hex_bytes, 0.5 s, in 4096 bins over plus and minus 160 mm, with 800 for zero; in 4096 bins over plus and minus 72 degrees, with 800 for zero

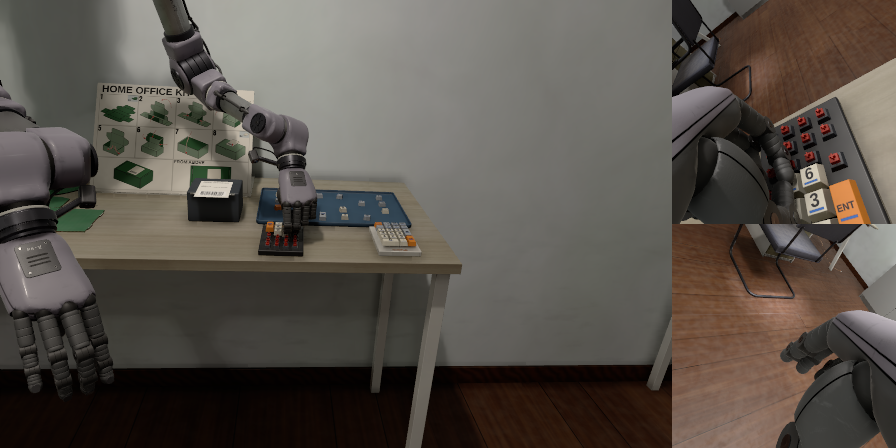R -274 367 472, 0 100 0, 71 0 -71, 96, tips 15 -12 123, 26 105 124, 5 106 125, -16 106 122, -40 102 103. L -77 436 1010, 0 100 0, -28 0 96, 0, tips 15 -39 108, 21 -50 109, 5 -43 74, -11 -40 66, -27 -38 59. Base. Camera 460, 2 38 93, 100 -6 0

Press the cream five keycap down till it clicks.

8008008008008008000008008008008008008008008008008008008008008008007FF800861800800800FFC80081A7FF8047D9804800800800800800800800800800800800800
